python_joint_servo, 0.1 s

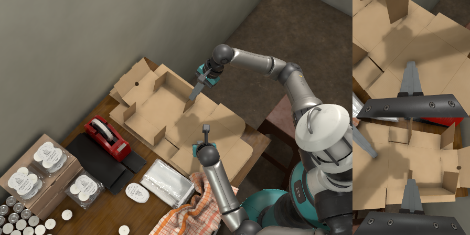R joints -23 57 44 108 77 -88 136, 331 -448 95, 44 17 -88, 61 -78 15, 0. L joints 50 -12 -70 77 54 -71 163, 323 -285 20, -2 -55 -83, -100 3 0, 0. Torso joints 125. Camera 505 283 1431, -7 -44 -90, -99 13 1
right.servo_j([-0.397, 1.000, 0.768, 1.883, 1.345, -1.543, 2.375])
right.gripper.move(0.000)
left.servo_j([0.880, -0.208, -1.218, 1.337, 0.934, -1.248, 2.853])
left.gripper.move(0.000)
torso.move(0.125)

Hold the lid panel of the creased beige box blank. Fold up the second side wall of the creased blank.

right.servo_j([-0.340, 1.033, 0.643, 1.892, 1.327, -1.481, 2.445])
left.servo_j([0.876, -0.213, -1.225, 1.320, 0.933, -1.245, 2.848])
